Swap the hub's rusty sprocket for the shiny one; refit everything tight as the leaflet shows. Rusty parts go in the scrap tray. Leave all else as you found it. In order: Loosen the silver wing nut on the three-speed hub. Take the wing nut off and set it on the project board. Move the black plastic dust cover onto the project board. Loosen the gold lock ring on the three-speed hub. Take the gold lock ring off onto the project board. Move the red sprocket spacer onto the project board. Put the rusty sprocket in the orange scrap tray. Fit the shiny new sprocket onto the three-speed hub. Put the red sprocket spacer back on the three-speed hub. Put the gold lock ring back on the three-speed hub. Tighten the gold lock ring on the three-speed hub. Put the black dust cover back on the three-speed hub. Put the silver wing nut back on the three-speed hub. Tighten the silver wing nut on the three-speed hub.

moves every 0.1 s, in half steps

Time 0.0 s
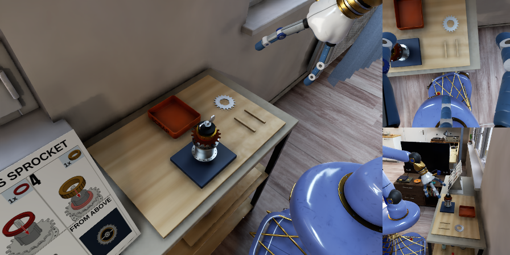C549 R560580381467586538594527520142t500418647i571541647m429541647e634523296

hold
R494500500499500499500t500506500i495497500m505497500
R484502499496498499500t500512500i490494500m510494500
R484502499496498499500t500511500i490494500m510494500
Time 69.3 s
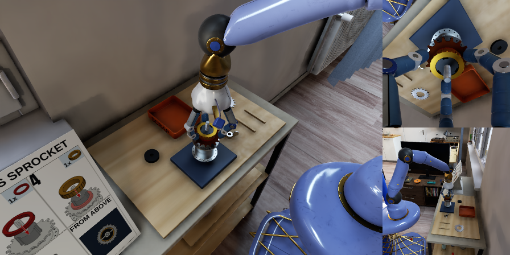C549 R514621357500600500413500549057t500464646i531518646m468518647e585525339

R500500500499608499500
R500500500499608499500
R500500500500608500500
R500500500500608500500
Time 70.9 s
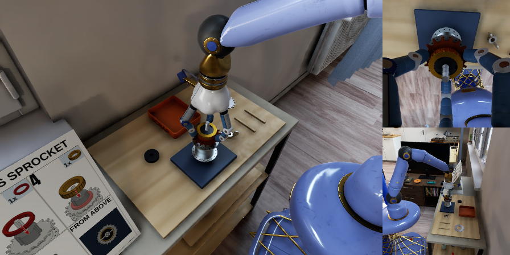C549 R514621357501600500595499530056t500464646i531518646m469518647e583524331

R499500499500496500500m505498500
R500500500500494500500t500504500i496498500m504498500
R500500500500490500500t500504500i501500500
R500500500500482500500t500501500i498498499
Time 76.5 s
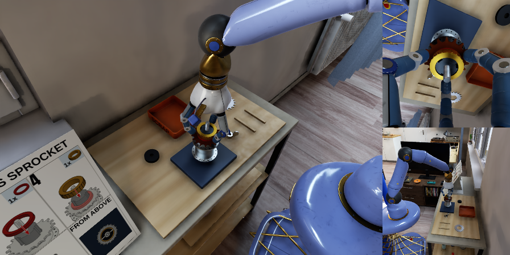C549 R514621357500600499451501587057t500464646i531518647m468518647e584524336

R500498500500598500500
R501498501500592500500
R500500500500558500500
R500500500500520500500
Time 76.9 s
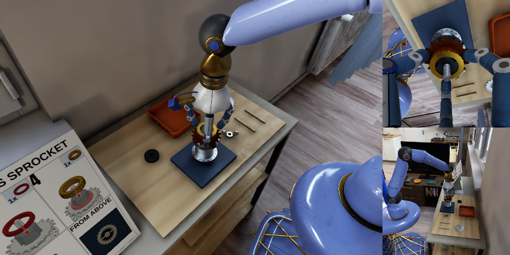C549 R514621357500600500511500599057t500464646i531518647m468518647e584524335

hold
hold
R500500500500498500500t500502500i498498500m503499500
R501500501500496500500t500504500i496497500m505498500
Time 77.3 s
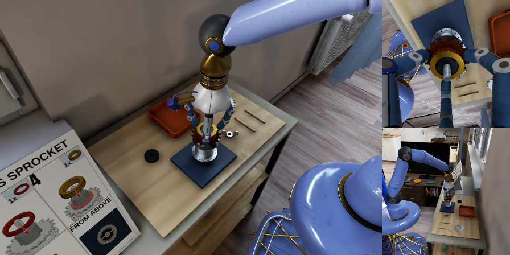C549 R514621357500600500512500599056t500464646i531518647m469518647e584524335

R500500503500496500500t500504500m505498500
R499500501500494500500t500504500i496498500m505497500
R500500500500490500500t500502500i499500500m501499500
R501500499500482500500t500505499i494496498m506496498
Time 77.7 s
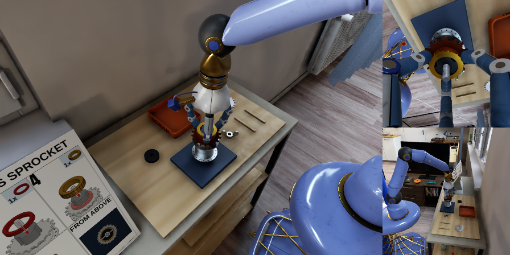C549 R514621357500600500507500600048t500468647i528516647m473516647e584524335

R500500500500446500500t500509497i487492495m513493495
R500500500500410500500t500513496i483489493m517491493
R500498500501394501500
R500498500501390501500
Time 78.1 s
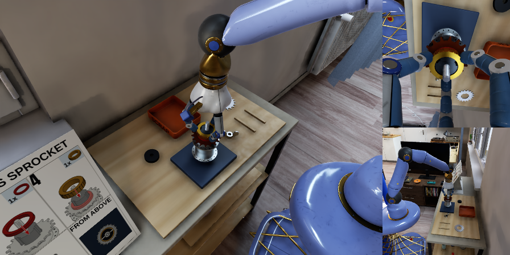C549 R514621357500600500451500587044t500470646i526516646m474515646e585524337

R500498500501390501500t500511496
R500498500500390500500
R501498499500390500500
R501498499501390501500
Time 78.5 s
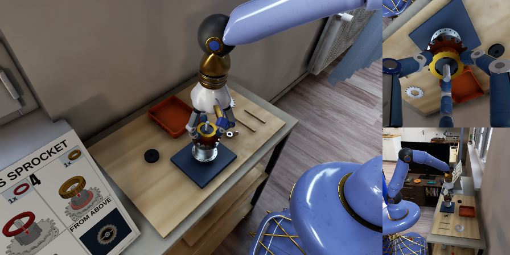C549 R514621357500600499403500522044t500470646i526516646m474515646e585525340

R501498499501390501500e508502521
R501498499500390500500
R503498500500392500500
R501498499501392501500
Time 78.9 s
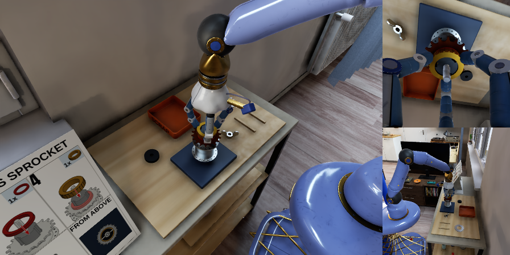C549 R514621357501600500418500443044t500470646i526516646m474515646e587525344

R501498499501390501500i486489493m517492493
R503498500500390500500
R503498500500390500500
R503498500500390503500
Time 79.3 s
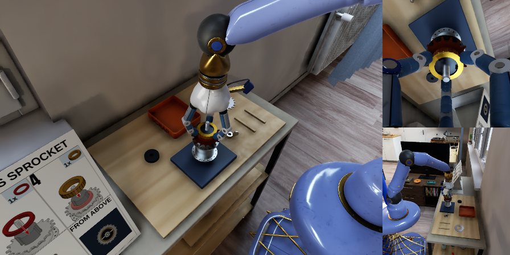C549 R513621357501600500487500401044t500470646i526515646m474515646e588526348

R503500500500390503500
R503500500501390501500
R501500501501392499500
R501498501500398500500e505514535
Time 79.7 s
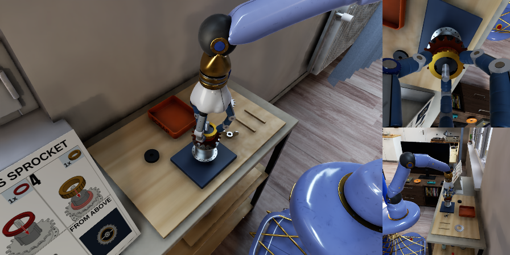C549 R513621357500600500564500423044t500469646i526514646m475515646e589528353

R501494501500436500500
R501492501
R501494501500498500500
hold
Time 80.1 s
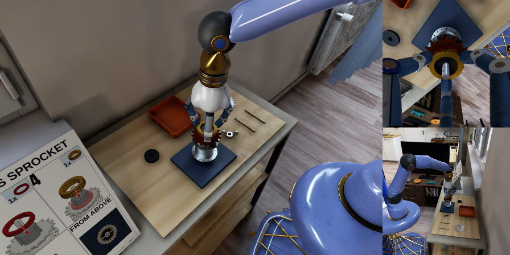C549 R514620357500600500583499445044t500469646i527514646m475515646e590529356

hold
R503492500
R503482500
R501472501
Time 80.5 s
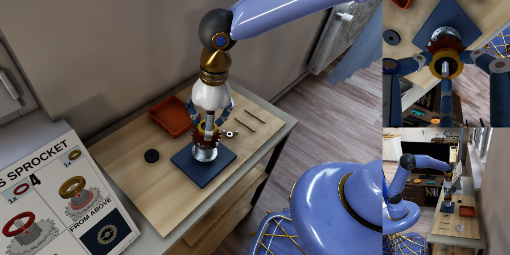C549 R514618357500600500583499445044t500469646i527514646m475515646e590529356

R499466499
R490456493500500503500t500512496i484492494
R481454485502498507500
R459474467506496520500
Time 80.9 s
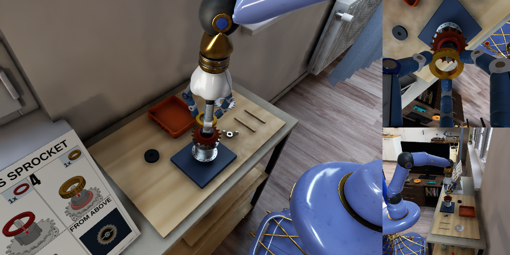C549 R512610356498600500583502445044t500469646i527514646m475515646e592527353

R436500451509496531500
R428520446507496537500
R429532447505494538500
R432542450504492528500
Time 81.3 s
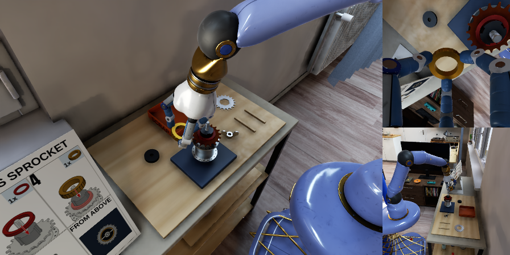C549 R496613345474596506582525449044t500469646i527515646m475515646e589526348

R436552451502492516500
R441564458497494509500
R449572463497494506500
R462576473502494504500
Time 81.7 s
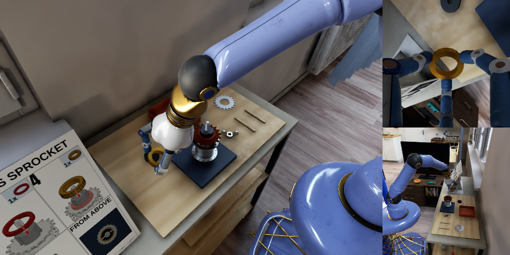C549 R483626336467594504583531454044t500469646i527515646m475515646e576533350

R474574481502494504500m514492494
R488560489500494503500
R496542496501496501500
R499522499
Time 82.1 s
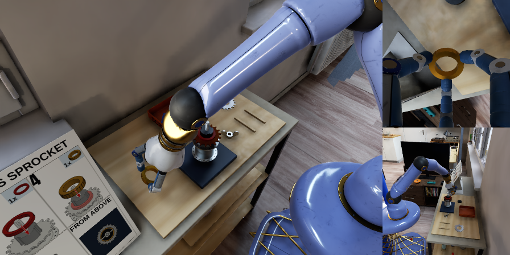C549 R479639333465594503584533457044t500469646i527515646m475515646e568538351

hold
hold
hold
R492512500498500484500
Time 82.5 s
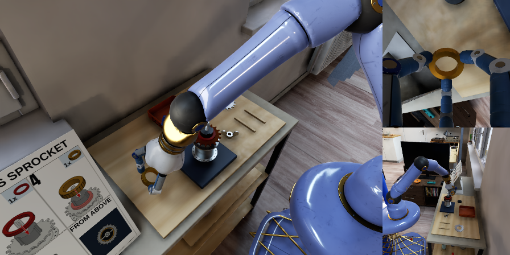C549 R479640333466594504585532458044t500469646i527515646m475515646e567538350

R482526502496500469500
R477536503496498461500
R482536502496498461500
R486534500498500470500
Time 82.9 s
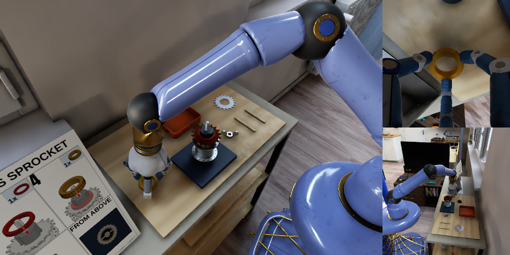C549 R476648334494600500590505457044t500469646i527515646m475515646e554553354

R492530500498500482500
R497520500
R499514501
hold
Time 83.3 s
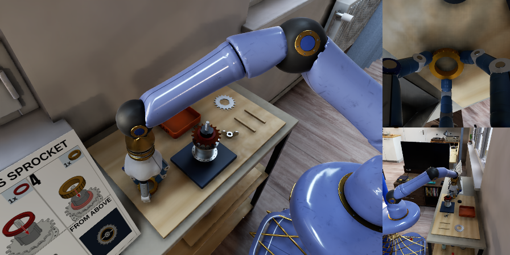C549 R475652334499600500591500458044t500469646i527515646m475515646e549560353

R500500500
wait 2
Rt500506498i491496498m507496498
R500498500t500501500i499500500m501500500
R500496500t500499500i501500500m499500500
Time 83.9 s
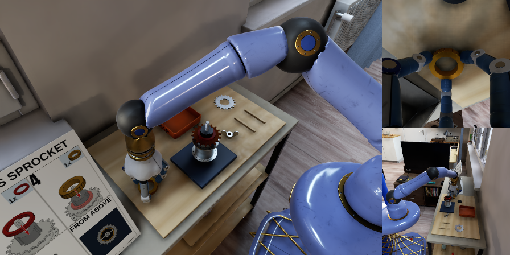C549 R475652334499600500591501457046t500469646i527515646m474515646e549560353

R500492500t500498500i501500500m499501500
R500486500t500498500i501501500m499501500
R500482500t500498500i502501500m498501500
R500482500t500498500i502502500m497502500
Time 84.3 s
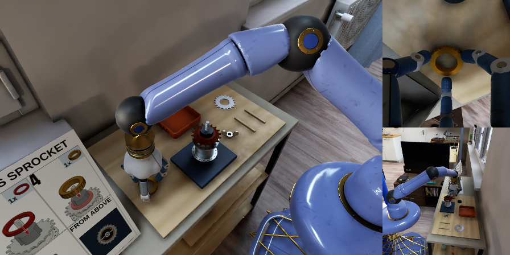C549 R475650334499600500590501457050t500466646i529516646m473516647e549558353

R501484501t500498500i502502500m496502500
R501490501t500498500
Ri501501500
Rm499500500
Rm499500500
